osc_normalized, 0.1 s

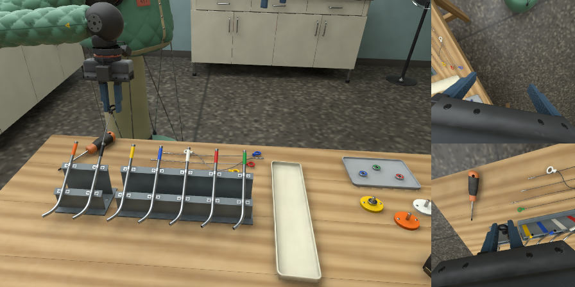R 683 -631 177, 9 -13 -99, 82 57 0, 21. L 813 -66 384, 0 0 -100, 0 100 0, 110. Camera 1365 -1078 568, -51 67 -54, 79 62 2

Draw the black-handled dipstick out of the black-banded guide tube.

[-0.022, 0.035, 0.024, -0.017, -0.013, 0.001, 0.99, 0.000, 0.001, 0.000, 0.000, 0.000, 0.000, -1.00]
